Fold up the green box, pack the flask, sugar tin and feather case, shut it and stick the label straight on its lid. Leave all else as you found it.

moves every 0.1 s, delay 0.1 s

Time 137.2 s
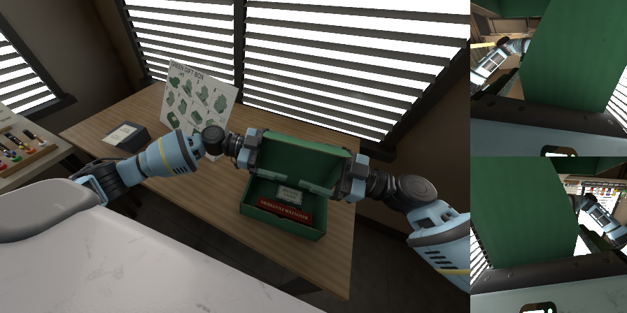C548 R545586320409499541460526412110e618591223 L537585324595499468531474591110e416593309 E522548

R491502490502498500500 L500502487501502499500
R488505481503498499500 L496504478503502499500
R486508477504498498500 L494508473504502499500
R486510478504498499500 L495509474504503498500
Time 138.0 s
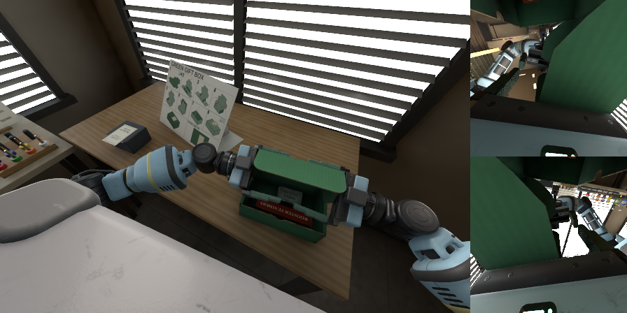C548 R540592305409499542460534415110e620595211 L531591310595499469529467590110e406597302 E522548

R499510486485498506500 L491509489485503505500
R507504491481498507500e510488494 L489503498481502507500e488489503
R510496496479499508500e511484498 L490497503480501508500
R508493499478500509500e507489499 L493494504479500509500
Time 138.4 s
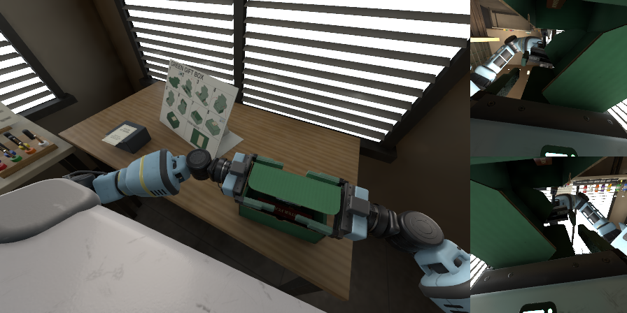C548 R541593301408500540460508409110e623591208 L527592308594500466533492594110e402594302 E522548

R504491501478500510500e504494501 L497492504477500509500
R502491502478500509500e504493503 L499491505477500509500
R502490503478500509500e503494504 L501490504477500509500e500492506
R502490504479500509500e502495504 L501490504479499508500e501495504
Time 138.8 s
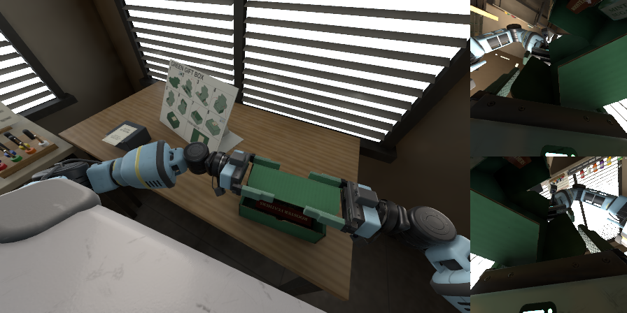C548 R543589302408501540462472412110e624588209 L526588309594501466532529590110e401588306 E522548

R501494502487500506500 L501494502487499504500
L500498500496500501500
R500500500499501500500
hold
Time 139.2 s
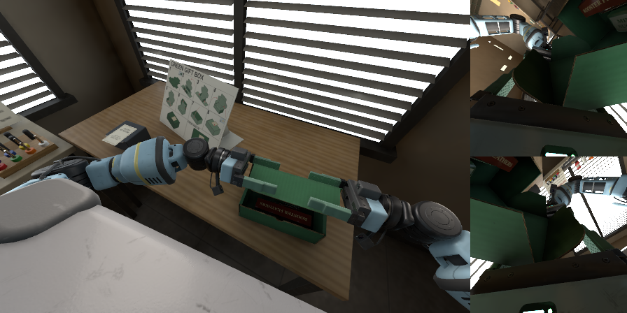C548 R543587303408502540463459416110e625587210 L527587310594501466531540586110e401587306 E522548

hold
R501504502500499498475 L501503503501501502475
R502507504500498495460 L501506505503502504460
R502508503503498492500 L501508503507502504500
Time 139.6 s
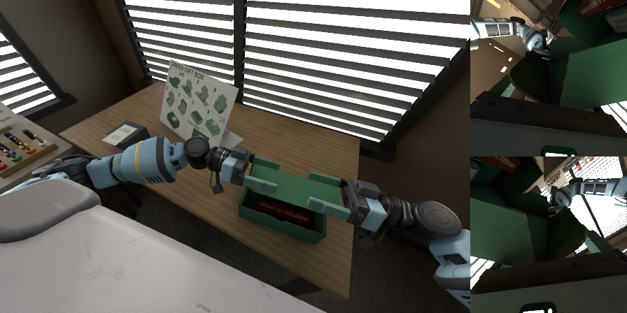C548 R543589303408504539463460416103e625587210 L527588311594504465531540587094e401587307 E522548

R501508501507498490469 L500509501511502503478
R499509498511498488500 L499511497516502501500
R498511495515498486491 L498511496521502500493
R498512495517498485500 L499511496523501499500
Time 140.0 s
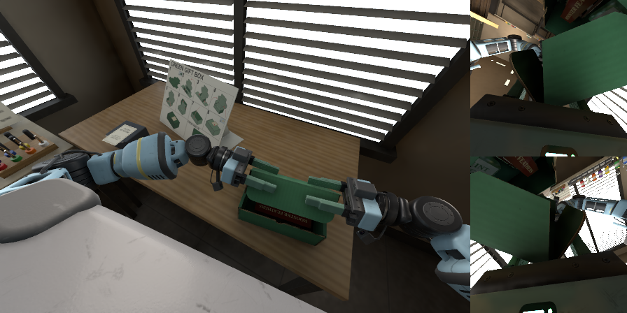C548 R543593303409515538460482410059e626585212 L527592310592515464533518593059e402584309 E522548

R498511496517499485494 L499511497523501499494
R499510498517500486500 L499511498522500499500
R499510498517500488494 L499510499522500497494
R499511498517500490500 L499511499520500496500
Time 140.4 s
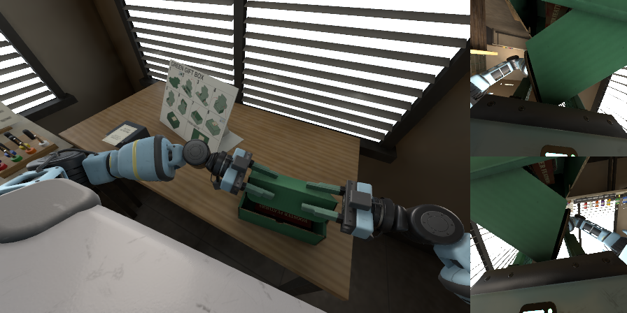C548 R542598301412523542460515409047e626585209 L526597309593523470533485593047e400583308 E522548

R499510498516500491495 L499510499518499495497
R500510498514500493497 L499509498516499495495e496503495
R500509498513500494500 L499508497513500496500
R499510497510500496500 L499510497510500497500
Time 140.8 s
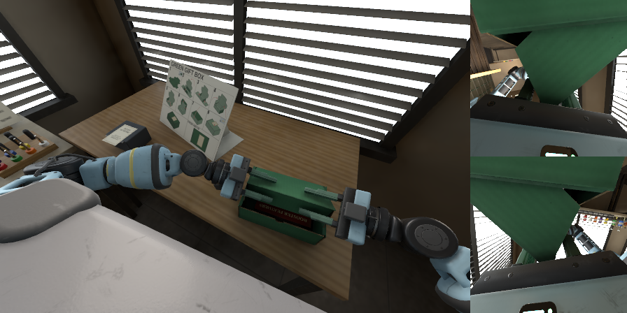C548 R542602300415523548463539416044e625588206 L526601308595523477531461587043e398585306 E522548

R499510497507500497504 L499510497508500497506
R498510496505500498500 L499511496505500498500
R497510495504500498500 L499511495503500499500
R498507496 L499507497
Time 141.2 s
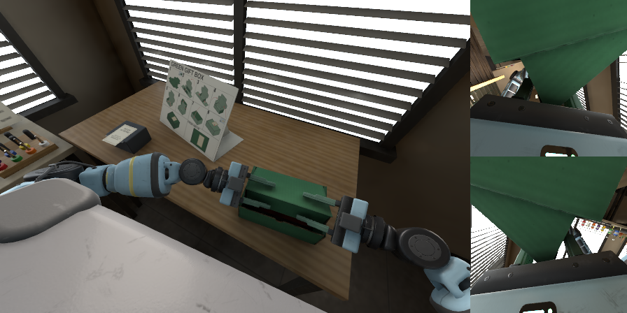C548 R541606299416521550464547420049e624590203 L525605306595521479529453583049e397588304 E522548

hold
L500500500500500500500
L500500500500500500497
L500500500500500500509
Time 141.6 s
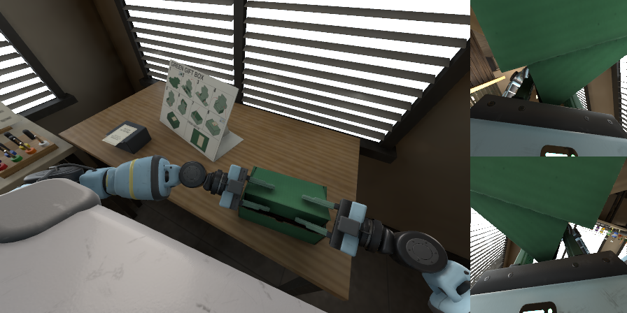C548 R541607298416521550464549420049e623591202 L525606306595521479529452583048e397589303 E522548

hold
hold
R497504494490500504517 L497504494490500504518
R495509488479500509521e506491502 L494508488480500508522
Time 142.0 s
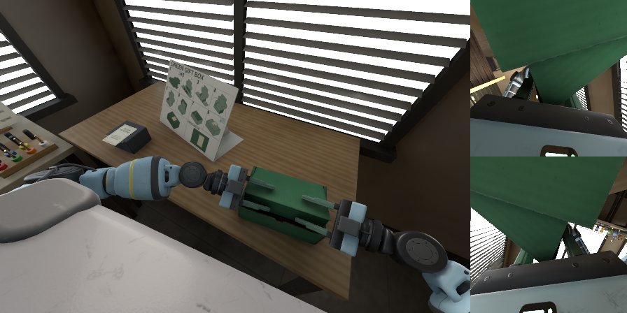C548 R541607297416522549464543417058e624591202 L525607305595522477530458585062e397589303 E522548

R495513489477500509500e504493503 L494512489477500509500
R497516492479500508500e501499504 L496515492478500508500
R498517495483500507500e498503503 L498517496483500506500
R499517498488500505500 L499517498489500505500
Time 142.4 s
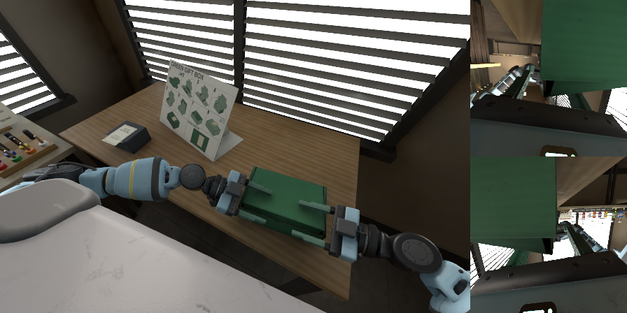C548 R539613293412525541460511409070e625589203 L523613301592525470533490594070e397589303 E522548

R500510500494500502500 L500510500
L500505499498500501500
R501504500
hold
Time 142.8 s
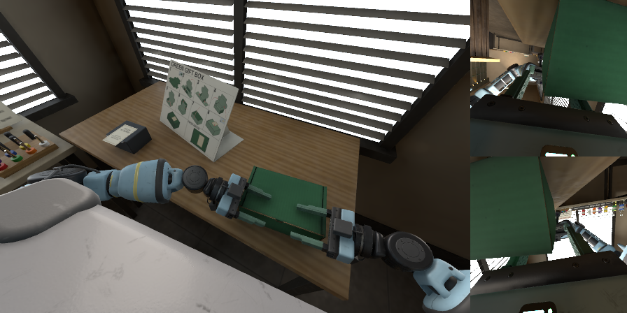C548 R539615294412525540460506409070e624590204 L523615301592525469533494594070e398590303 E522548

R501502500 L499501502500500501500
R505491499 L496490502
R511478497498499499500 L492477504500499502500
R518470495498499497500 L485470507500498504500
R523472493496499494495 L478472509500499508500
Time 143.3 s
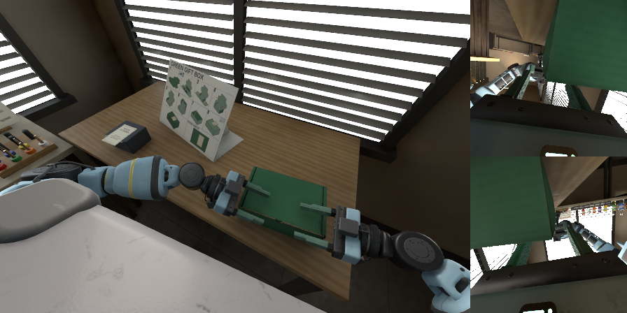C548 R541611292412526539460505408070e626587203 L521610301592526469533495594070e395586303 E522548

R531475496493498489500 L468477511502499511500
R538479501491497485479 L459482513505498511495
R542485513491495479500 L450490511509498508500
R545489525491492475472 L444495508512498504495
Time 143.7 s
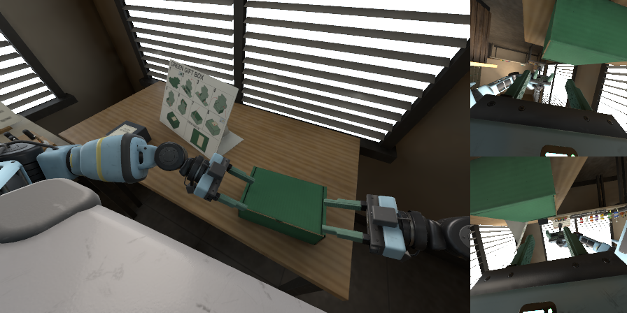C548 R557599291418547532465502406045e633570204 L505599307587542475530494595065e380567301 E522548

R547490533492490473500 L440498507514497501500
R549491536492490472469e492475554 L439500506515497500496
R549491536492489471500e488471555 L440500506516497500500
R546491534493489473500 L441500506516497500496e476455453
